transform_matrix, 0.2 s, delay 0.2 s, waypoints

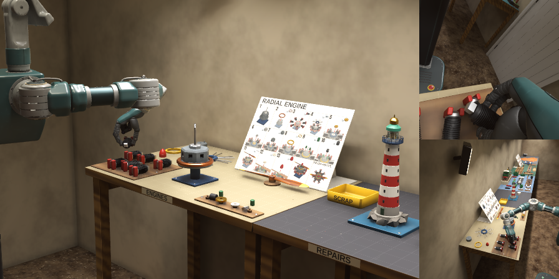R 468 134 906, 0 0 -100, -85 52 0, 28, tips 15 24 124, 23 68 125, 6 67 125, -10 42 56, -22 41 51. Base. Camera -400 -2009 1433, 48 85 -22, 87 -50 0
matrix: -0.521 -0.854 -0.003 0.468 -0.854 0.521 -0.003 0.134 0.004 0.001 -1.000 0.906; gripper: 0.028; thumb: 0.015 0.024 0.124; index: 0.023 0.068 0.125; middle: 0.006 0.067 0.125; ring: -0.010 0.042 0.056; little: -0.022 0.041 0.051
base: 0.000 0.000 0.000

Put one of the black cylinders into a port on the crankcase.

matrix: -0.027 -1.000 -0.006 0.481 -1.000 0.027 -0.003 0.084 0.003 0.006 -1.000 0.915; gripper: 0.014; thumb: 0.016 0.044 0.119; index: 0.023 0.059 0.122; middle: 0.006 0.058 0.122; ring: -0.010 0.043 0.055; little: -0.021 0.041 0.051
